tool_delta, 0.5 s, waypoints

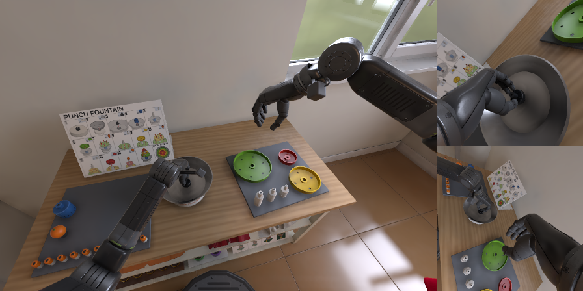R 140 326 401, -1 100 0, -87 0 50, 23, tips 15 28 124, 21 65 125, 4 66 125, -12 66 121, -27 68 109. L -141 622 405, 0 100 0, -1 0 -100, 20, tips 15 -30 124, 24 -65 125, 6 -64 125, -10 -42 58, -22 -41 53. Base. Head 0 46. Camera 1459, 0 72 69, 100 0 0

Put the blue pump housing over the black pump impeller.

R500500500500500500501i500500501m500500500r500500500l500500500 L481504469500500500514t500510500i500492500m501491500r500502507l501502506 B500500500
